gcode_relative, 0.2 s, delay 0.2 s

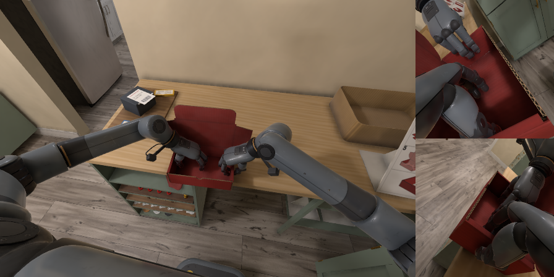R 453 -4 841, 1 0 -100, -6 100 0, 8, tips 17 35 123, 25 59 124, 6 59 123, -14 43 55. L 462 153 819, 1 0 -100, -15 99 0, 61, tips 16 -8 124, 27 -86 125, 6 -84 125, -13 -40 67. Base. Head 12 50. Camera 121 15 1410, 63 13 -76, 21 -98 0

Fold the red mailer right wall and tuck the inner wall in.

T1 G91 G1 X-0.5 Y-0.1 Z-4.6 A0.4 B0.0 C0.1 S0.0
T2 G91 G1 X-0.4 Y0.4 Z0.1 A0.0 B0.0 C0.0 S59.1
T2 M100 (middle) 0.0 -1.0 0.2
